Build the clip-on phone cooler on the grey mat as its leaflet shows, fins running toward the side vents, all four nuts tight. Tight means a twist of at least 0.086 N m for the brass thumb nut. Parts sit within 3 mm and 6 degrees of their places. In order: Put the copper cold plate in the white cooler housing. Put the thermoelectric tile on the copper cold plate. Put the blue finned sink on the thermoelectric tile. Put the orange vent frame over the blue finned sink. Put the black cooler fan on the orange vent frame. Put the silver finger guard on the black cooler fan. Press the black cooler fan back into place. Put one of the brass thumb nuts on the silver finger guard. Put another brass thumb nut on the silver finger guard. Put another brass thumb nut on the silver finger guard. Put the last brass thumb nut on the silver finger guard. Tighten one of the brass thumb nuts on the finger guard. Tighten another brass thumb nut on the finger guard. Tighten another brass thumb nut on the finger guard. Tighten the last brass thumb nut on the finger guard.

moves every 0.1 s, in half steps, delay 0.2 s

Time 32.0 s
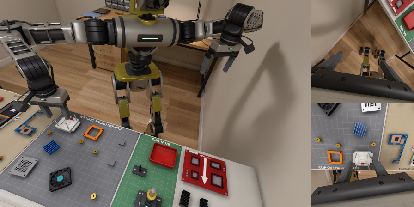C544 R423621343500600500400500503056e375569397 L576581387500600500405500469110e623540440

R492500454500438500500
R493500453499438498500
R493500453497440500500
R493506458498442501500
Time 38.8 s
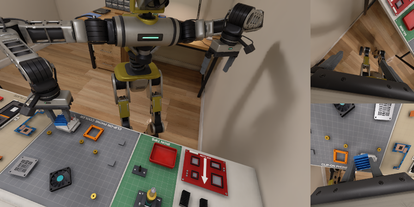C544 R427620340500600500400500495039e377567392 L576581387500600500405500469110e623540440

R490524525503526500500e497514524
R495524512
R500516503
R500506500
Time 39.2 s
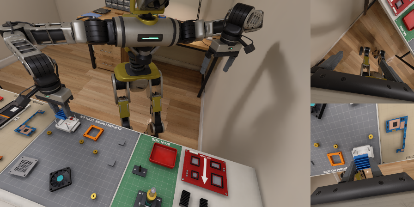C544 R424623348501600500403501526039e375572401 L576580387500600500405500469110e623540440

hold
hold
R500510500
R500520500
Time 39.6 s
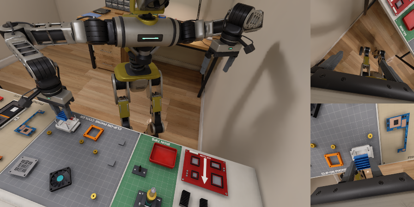C544 R424625349500600500404500527039e374572402 L576581387500600500405500469110e623540440

R499532498
R500538497
R502534499
R500526500
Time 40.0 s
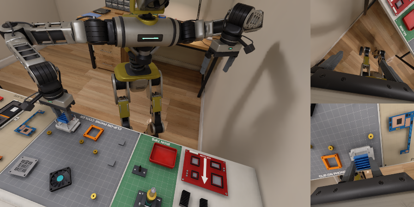C544 R424631349500600500404500527039e374572402 L576581387500600500405500469110e623540440

R500514500
hold
R500500500
hold
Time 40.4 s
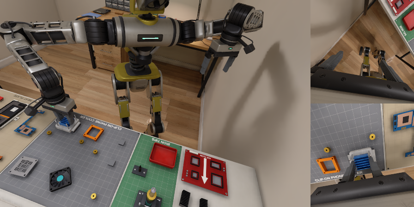C544 R424635349500600500404500527039e375571401 L576581387500600500405500469110e623540440

hold
R500502500
R500506500
R500508500
R500508500
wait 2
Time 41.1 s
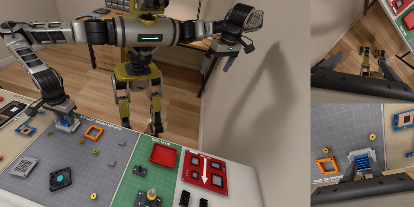C544 R424636349500600500404500527039e375571401 L576581387500600500405500469110e623540440

hold
R500498500
R500500500
R500504500
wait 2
R500500500
hold
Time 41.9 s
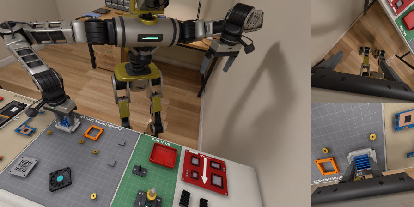C544 R424637349500600500404500527039e375571400 L576581387500600500405500469110e623540440

hold
hold
R500500500500500500510
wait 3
R500490500
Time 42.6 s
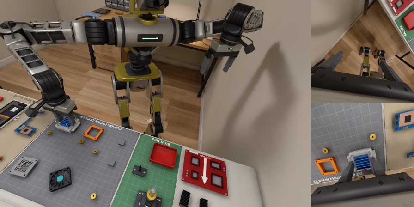C544 R424637349500600500404500527049e375571401 L576581387500600500405500469110e623540440

R500476500
R500450500
R504434499498500501527
R530438492500502500500
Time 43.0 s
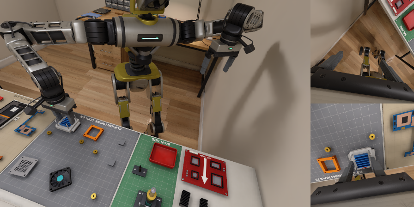C544 R424634349500600500404500527049e374571401 L576581387500600500405500469110e623540440

R561456484500504500500
R585476476500506500500
R597494474500506500500
R597508474502506499500
